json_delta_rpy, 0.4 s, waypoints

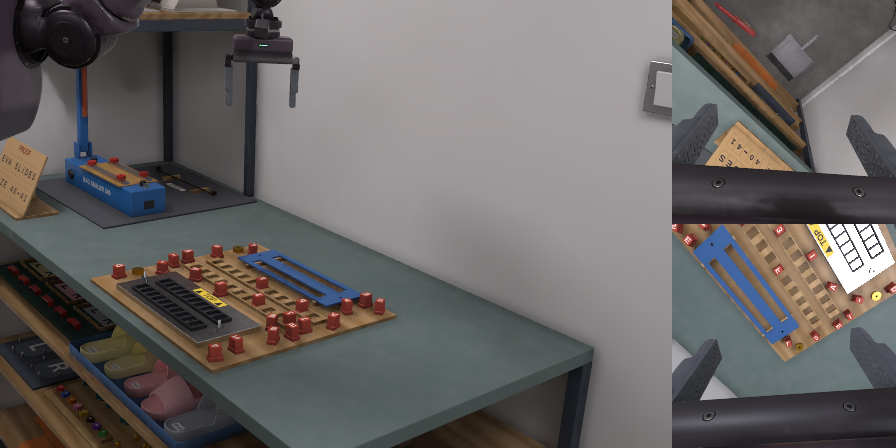R 358 -463 398, 0 0 -100, -26 96 0, 110. L 443 320 364, 0 0 -100, 0 100 0, 110. Base. Camera -1255 -801 683, 95 10 -31, 13 -99 5

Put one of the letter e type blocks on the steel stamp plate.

{"right": {"position": {"x": -78.2, "y": -30.5, "z": -103.3}, "rotation": {"roll": 0.0, "pitch": -0.4, "yaw": 25.6}, "grip": 0.64}, "left": {"position": {"x": -0.7, "y": -1.2, "z": 0.7}, "rotation": {"roll": 0.0, "pitch": -0.1, "yaw": 0.0}}}
